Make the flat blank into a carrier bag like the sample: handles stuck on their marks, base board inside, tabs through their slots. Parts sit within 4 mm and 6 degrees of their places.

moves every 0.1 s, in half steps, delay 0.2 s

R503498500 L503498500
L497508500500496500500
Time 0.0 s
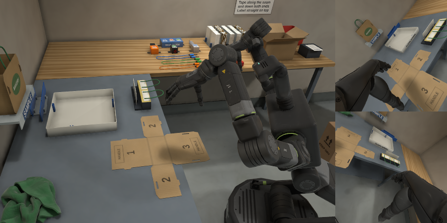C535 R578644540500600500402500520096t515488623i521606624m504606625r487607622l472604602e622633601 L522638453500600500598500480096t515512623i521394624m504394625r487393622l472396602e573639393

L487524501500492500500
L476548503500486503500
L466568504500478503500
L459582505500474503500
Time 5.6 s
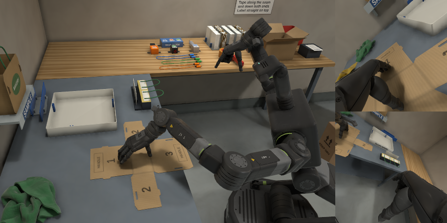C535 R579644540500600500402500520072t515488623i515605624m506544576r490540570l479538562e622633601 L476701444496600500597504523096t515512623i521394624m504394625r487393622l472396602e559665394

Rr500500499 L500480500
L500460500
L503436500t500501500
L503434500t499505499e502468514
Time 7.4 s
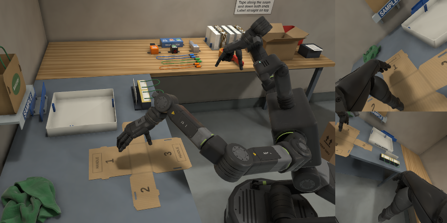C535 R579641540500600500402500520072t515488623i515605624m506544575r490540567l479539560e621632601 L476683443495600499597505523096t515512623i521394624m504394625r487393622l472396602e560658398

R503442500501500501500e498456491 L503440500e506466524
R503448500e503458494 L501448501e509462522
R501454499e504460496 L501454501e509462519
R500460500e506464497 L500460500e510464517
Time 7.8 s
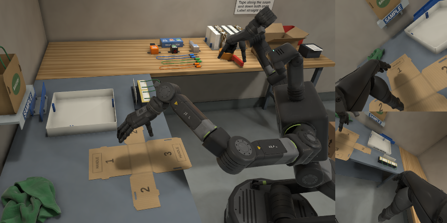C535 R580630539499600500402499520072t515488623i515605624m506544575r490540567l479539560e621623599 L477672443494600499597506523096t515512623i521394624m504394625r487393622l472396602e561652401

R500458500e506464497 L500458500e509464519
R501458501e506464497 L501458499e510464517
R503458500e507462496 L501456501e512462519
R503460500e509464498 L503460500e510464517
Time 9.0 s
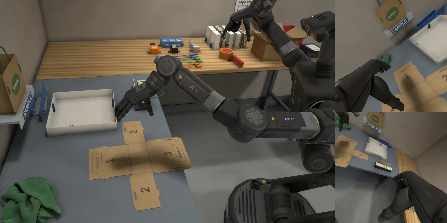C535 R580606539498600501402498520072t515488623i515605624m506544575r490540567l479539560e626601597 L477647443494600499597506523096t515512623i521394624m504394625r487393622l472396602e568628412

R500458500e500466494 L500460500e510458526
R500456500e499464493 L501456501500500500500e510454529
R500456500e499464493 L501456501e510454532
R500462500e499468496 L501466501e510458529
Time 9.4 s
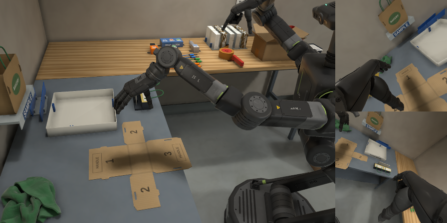C535 R579597539499600500402499520072t515488623i515605624m506544575r490540567l479539560e626593596 L476639443495600499597505523096t515512623i521394624m504394625r487393622l472396602e570620416

R499474501e496478496 L500476500e507468523
R499486501e494492497 L501486499499500499500e503484519
R500496500500500497500 L501498499e499500514
hold
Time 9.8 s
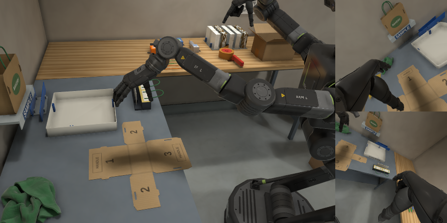C535 R579590540499600500402499520072t515488623i515605624m506544575r490540567l479539560e626587595 L476632444495600499597505523096t515512623i521394624m504394625r487393622l472396602e572611421

R501494499500500500500
R504494499
hold
hold
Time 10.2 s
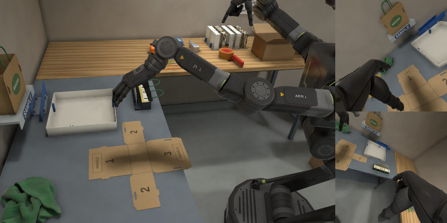C535 R578590540501600500402501520072t515488623i515605624m506544575r490540567l479539560e625587595 L476633444496600499597504523096t515512623i521394624m504394625r487393622l472396602e572612423

L503496500
R496504504t500504501i500491502 L507496499
R481518517501504504500t500509502i500485502e518502516 L527496491501504499500
R463536536501508507500t500511501i500484497e534502529 L550496481501508499500
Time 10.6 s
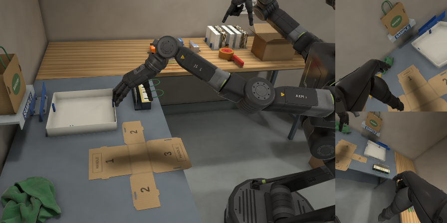C535 R578590540500600500402500520072t515488623i515605624m506544575r490540567l479539560e625587595 L476632443496600499597504523096t515512623i521394624m504394625r487393622l472396602e572611423

R448550550502514509500t500512500i500488493e544500533 L569498472501510499500
R439560558502516509500t500510496i500490485e533514530 L584498467501512499500
R433568563504518510500t500510491i501489486e514532525 L592498465501514499500
R433570566504520510500t500512483i501490490e505544523 L595498465500514497500
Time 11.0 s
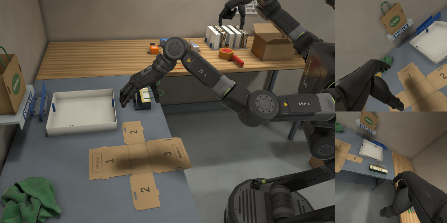C535 R571596546497600501403497525051t515499625i515587622m506544574r490540567l479539560e631587599 L484632441496600499598504518096t515512623i521394624m504394625r487393622l472396602e573618411

R434572568502522509500t500510486i501490496e498542515 L596498466500514497500
R436572566502526509500t501511490i501491499e492540510 L598498465500514497500
R440574565504528507500t501511497i501489500e488538505 L598498465500514497500
R443578565503530506500t502510499i501495500e484536501 L597498464502514496500
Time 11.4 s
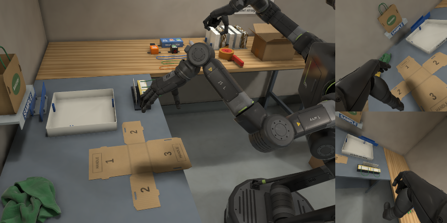C535 R557611559492600504408491538029t516514610i516574608m506544575r490540567l479539560e633594604 L502632434496600500600504509096t515512623i521394624m504394625r487393622l472396602e580625392

R447580567501534504500t501509500i501495500e480534496 L597496464502514496500
R450580567503538503500t501506500e478528493 L597496464500514497500
R455580563501540501500t500504500i500499500 L596498466500514497500
R459576562500540500500t500501498i501493497m500500499r500500498l500500499 L596496466500514497500
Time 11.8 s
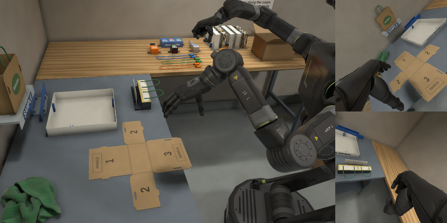C535 R545627573489599507418487556013t517526607i518565608m506543574r490540567l479539560e630602604 L521632427497600501600503500096t515512623i521394624m504394625r487393622l472396602e590629377

R468572556500542500500t500499500i500499500m500501500r500500499l501500500 L596498466500514497500
R473568554499542499500t500500499i500498499m500501500 L595498465500514497500
R481564547497542500500t501508497i501495497m500500498r500501499l500501499 L592496468502514496500
R485562546496542498500t500502500i500502500m500499500r500500501l500501500 L585496469502512496500
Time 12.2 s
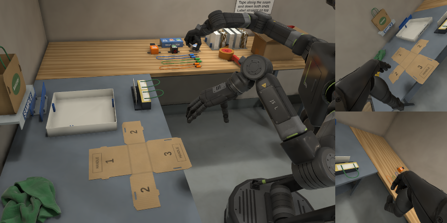C535 R536643586492599510437488577007t518530606i519560607m506544574r490540565l479539559e624608601 L540632420498600500600502490096t515512623i521394624m504394625r487393622l472396602e604628364

R491558543496540498500l500500501 L572498475500510497500
R495554539493540498500r500500501e473520476 L553498481499508499500
R497554538493540498500e474518475 L530496492
R500550535493540498500
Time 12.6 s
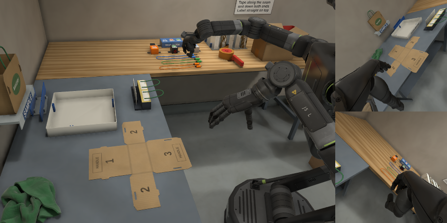C535 R533656595497600509462491592004t518533606i519561607m506543574r490540566l479540559e618614596 L557632414499600501598501482096t515512623i521394624m504394625r487393622l472396602e621622353

R501548534493540498500
R503544530492536500500 L501498501
R503532524493528501500
R503520516496518501500
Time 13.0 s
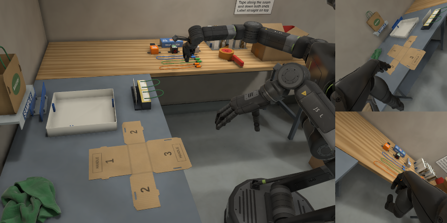C535 R532667602500600504489496599007t518531606i518563607m506543574r490540566l479539560e613618591 L560632412500600500598500480096t515512623i521394624m504394625r487393622l472396602e626620351

R502508509499510501500
hold
hold
hold
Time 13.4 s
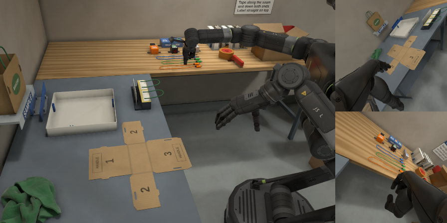C535 R532672605500600500504500600007t518531606i518563607m506543574r490540566l479539560e610621588 L560632412500600500598500480096t515512623i521394624m504394625r487393622l472396602e626620351

hold
hold
R504496502
L503498503
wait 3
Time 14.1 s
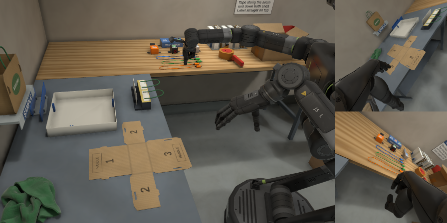C535 R532672605500600500504500600007t518531606i518563607m506543574r490540566l479539560e611621588 L560632412500600500598500480096t515512623i521394624m504394625r487393622l472396602e626620351

B502500502
B511502513
B525506530
B538510546
B546513555
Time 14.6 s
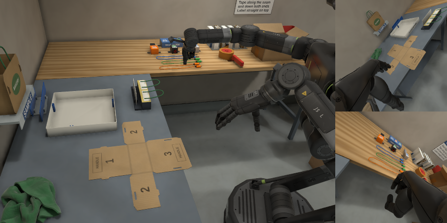C535 R530671604499600500503500600007t518531606i518563607m506543574r490540566l479539560e608621587 L561632411500600500598500481096t515512623i521394624m504394625r487393622l472396602e626620351

R492504497 B548513558
R501498499501500499500 B544511552
R507492502 B533508539
B517505521
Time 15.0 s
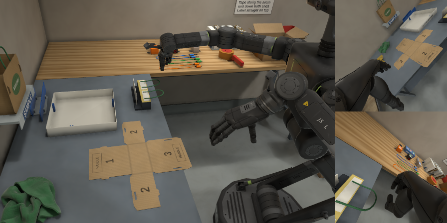C535 R494673579500600500488500599007t518531606i518563607m506543574r490540566l479539560e574621575 L552633394500600500600500496096t515512623i521394624m504394625r487393622l472396602e628620344

hold
hold
L506496503500500500500
hold
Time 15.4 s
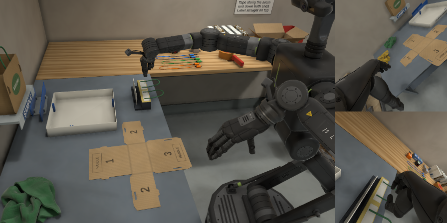C535 R477672564501600501480499598007t518531606i518563607m506543574r490540566l479539560e558620568 L550633384500600500600500504096t515512623i521394624m504394625r487393622l472396602e630619340

hold
hold
hold
R506496503
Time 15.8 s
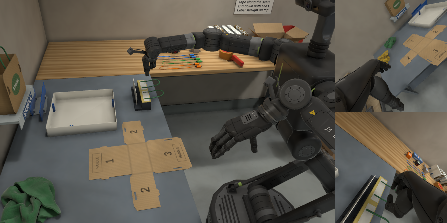C535 R478672565500600500480500598007t518531606i518563607m506543574r490540566l479539560e558621567 L551632385500600501600500504096t515512623i521394624m504394625r487393622l472396602e629620340

hold
hold
R500514500
R500532500
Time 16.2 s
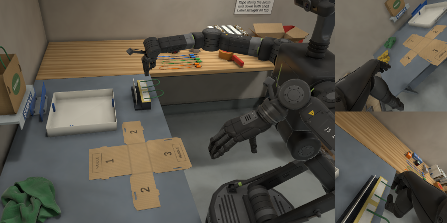C535 R478672565500600501480500598007t518531606i518563607m506543574r490540566l479539560e558621567 L551632385500600501600500504096t515512623i521394624m504394625r487393622l472396602e629620340

R500554500
R500566500
R501572499
R501566501
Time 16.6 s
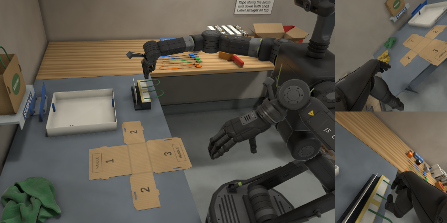C535 R478678565500600501480499598007t518531606i518563607m506543574r490540566l479539560e558624566 L551632384500600501600500504096t515512623i521394624m504394625r487393622l472396602e629620340

R501550501
R501532501499500501500
hold
R503502500
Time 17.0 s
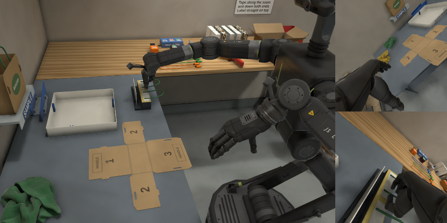C535 R478691565500600501480500598007t518531606i518563607m506543574r490540566l479539560e558631564 L551632384500600501600500504096t515512623i521394624m504394625r487393622l472396602e629620340

Ri499500501
R501500501
hold
hold
Rt500505500i500496501
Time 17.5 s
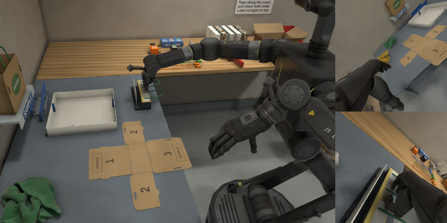C535 R478693565500600500480500598006t518531606i518562607m506543574r490540566l479539560e558632564 L551632384500600501600500504096t515512623i521394624m504394625r487393622l472396602e629620340

hold
Ri501495500
Ri501495500
Rt500501500i501495500
Rt500501500i500496500
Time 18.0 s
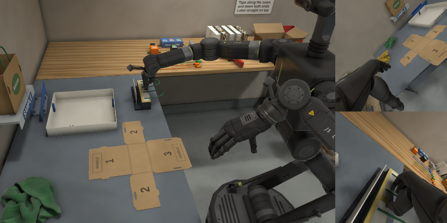C535 R478693565500600500480500598000t518536606i518559608m506543574r490540566l479539560e558632564 L551632384500600501600500504096t515512623i521394624m504394625r487393622l472396602e629620340

Rt500502500i500496500
Rt500503500i500501500
Rt500504500i500501500
Rt500504500
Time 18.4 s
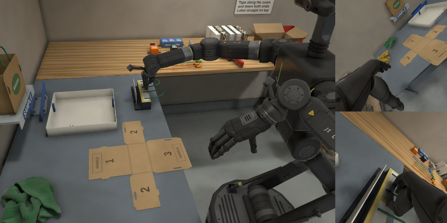C535 R478693565500600500480500598000t518537606i519555608m506543574r490540566l479539560e558632564 L551632384500600501600500504096t515512623i521394624m504394625r487393622l472396602e629620340

Rt500500499i500499500l500500499
Rt500501498i500496498m500500499r500500498l500500498
Rt501503497i501493497m500500497r500500497l501500497
Rt501504497r500500497
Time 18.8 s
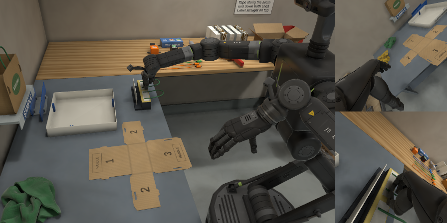C535 R478693565500600500480500598000t518540607i519556608m506543574r490540566l479539560e558632563 L551632384500600501600500504096t515512623i521394624m504394625r487393622l472396602e629620340

Rm500500497r500500497l501501497
Rm500500497r500500497
Rm500500497r500500497l500500498
Rm500500497r500500497l500500498
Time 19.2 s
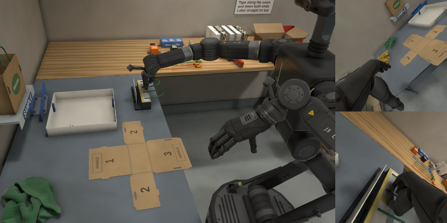C535 R478693565500600500480500598000t518539606i519555607m506543571r490540562l479540556e558632564 L551632385500600501600500504096t515512623i521394624m504394625r487393622l472396602e629620340

hold
R503498500m500500497r500501497l500501498
R501486499
R501470499m500500497l500501498
R503454500t500506497m500501498r499501498e500472508
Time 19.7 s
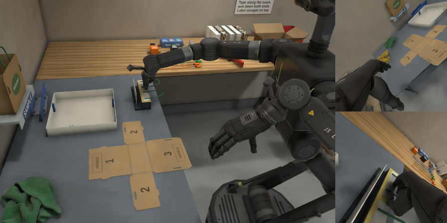C535 R478693565500600500480500598000t518539606i519555607m507543567r490540559l479540554e558632564 L551632385500600501600500504096t515512623i521394624m504394625r487393622l472396602e629620340

R504452502
R503468503
Rm500501499r500502499l500501499
hold
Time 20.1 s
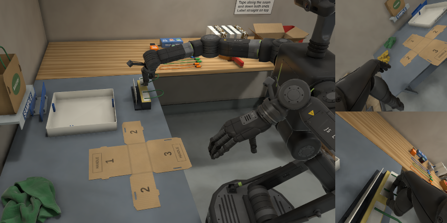C535 R478686565500600500480500598000t518539606i519554608m507544564r490541557l478541552e558627565 L551632384500600501600500504096t515512623i521394624m504394625r487393622l472396602e630620340

hold
hold
R501504501e500524500 L501502501e497508500
R501518501e503572497 L501516501e493526501
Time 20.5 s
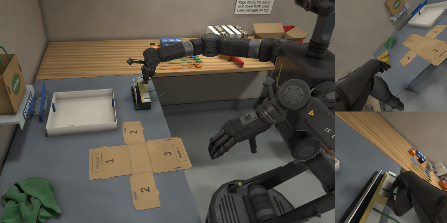C535 R478685565500600500480500598000t517539606i519554608m507545563r490543556l478542551e558627565 L551632384500600501600500504096t515512623i521394624m504394625r487393622l472396602e629620340

R503536500e503610492 L501532501e490542501
R501536501e504616486 L501534501e492544500
R501520504t501505498e502600479 L501520501e494532500
R503502503e503566476 L504504502e494514500
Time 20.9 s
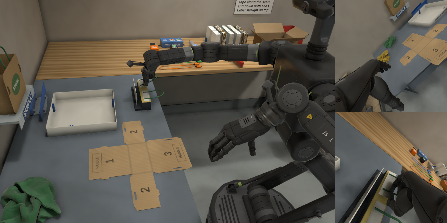C535 R478688564500600500480500598000t517539606i519554608m507545563r490543556l478542551e559639564 L551636384500600501600500504096t515512623i521394624m504394625r487393622l472396602e629624340

Re502528485
hold
hold
L501498501
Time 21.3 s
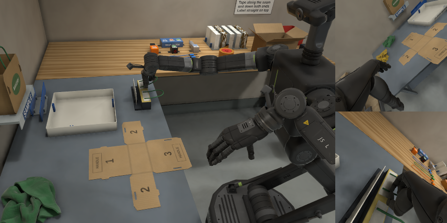C535 R478691565500600500480500598000t517539606i519554608m507545563r490543556l478542551e559653561 L551639384500600501600500504096t515512623i521394624m504394625r487393622l472396602e628628340

R500496500
R503482494
R506462486
R508434473500496500500
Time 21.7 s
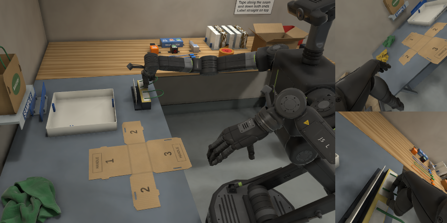C535 R478691565500600500480500598000t517539606i519554608m507545563r490543556l478542551e559653561 L551639384500600501600500504096t515512623i521394624m504394625r487393622l472396602e628628340

R510416464500490500500
R510428464500478503500
R508456473498466504500
R509484483498460504500
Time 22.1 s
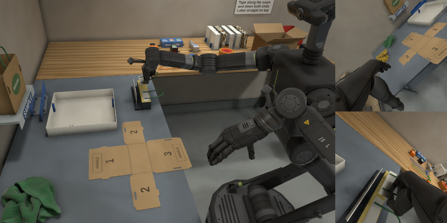C535 R479680560500600500477500597000t517539606i519554608m507545563r490543556l478542551e558650561 L551639384500600501600500504096t515512623i521394624m504394625r487393622l472396602e628628340

R506494489498460504500
R506498489498460504500
R505498487498460504500
R505498487497460506500
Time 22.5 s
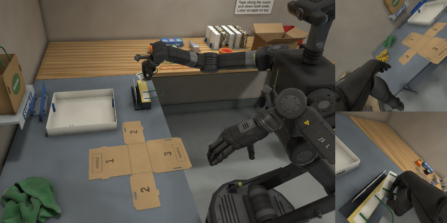C535 R480674555497600499454499589000t517539606i519554608m507545563r490543556l478542551e561651566 L551639384500600501600500504096t515512623i521394624m504394625r487393622l472396602e628628340

R506498489497460506500e526508538
R506498489497460506500e525504537
R506500489497458506500
R505498487496460504500t501504498i501494496
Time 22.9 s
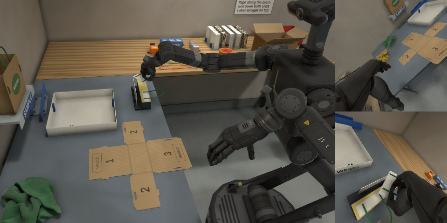C535 R481674552494600497431498572000t517539606i519554608m507545563r490543556l478542551e566654573 L551639384500600501600500504096t515512623i521394624m504394625r487393622l472396602e628628340

R506498489496460504500
R503498489496460504500
R505500490494460503500
R503498489494460503500
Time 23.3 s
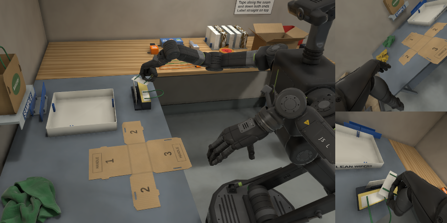C535 R482674549493599493413497550000t518539606i519554608m507545563r490543556l478542551e570655579 L551639384500600501600500504096t515512623i521394624m504394625r487393622l472396602e628628340

R505496487494460503500
R506498489494460503500
R505500490494460503500
R503498489494460503500
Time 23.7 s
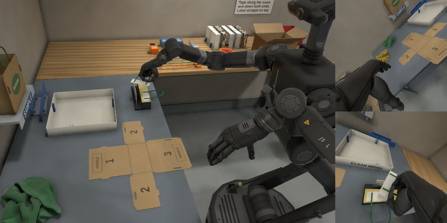C535 R482674547494599487403497524000t518539606i519554608m507545563r490543556l478542551e574656583 L551639385500600501600500504096t515512623i521394624m504394625r487393622l472396602e628628340

R503498489494460503500
R503498489494460503500
R503498489494458500500
R503498489494458500500
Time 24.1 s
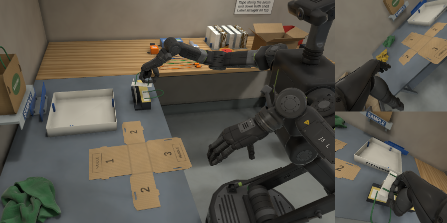C535 R483674544497598483400496496000t518539606i519554608m507545563r490543556l478542551e575656585 L551639385500600501600500504096t515512623i521394624m504394625r487393622l472396602e628628340

R502498487494460500500
R502498487494462500500
R504498486494460500500
R505498487494460500500
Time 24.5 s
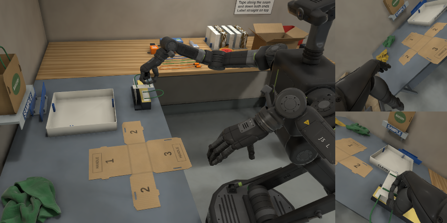C535 R483674541502598479405495468000t518539606i519554608m507545563r490543556l478542551e574655584 L551639385500600501600500504096t515512623i521394624m504394625r487393622l472396602e628628340

R503498489494460500500
R503498489496464498500
R503498492497472500500
R503498494499484499500
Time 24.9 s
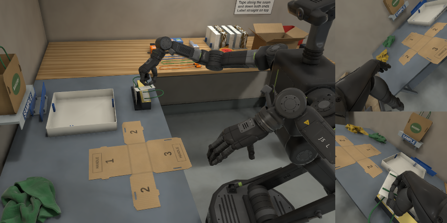C535 R484674538509597476418494443000t518539606i519554608m507545563r490543556l478542551e570654579 L551639385500600501600500504096t515512623i521394624m504394625r487393622l472396602e628628340

hold
R501496501500498500500
R501498501
R501498501
